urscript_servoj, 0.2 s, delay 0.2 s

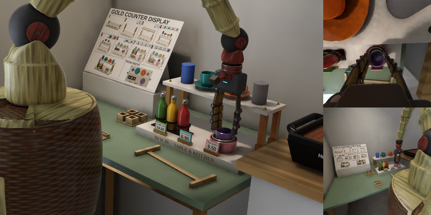R joints 42 30 27 89 0 34 -26, 474 -393 80, 0 0 -100, -27 -96 0, 56. Torso joints 260. Base. Camera -961 -854 635, 85 41 -32, 45 -89 5
servoj([0.7260, 0.5319, 0.4687, 1.5491, -0.0001, 0.5921, -0.4518])
rq_move(146)
set_torso([0.260])
set_base([0.000, 0.000, 0.0000])

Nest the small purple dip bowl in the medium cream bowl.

servoj([0.7269, 0.5554, 0.4789, 1.5387, 0.0004, 0.5667, -0.4530])
rq_move(153)
set_base([0.000, 0.000, 0.0004])
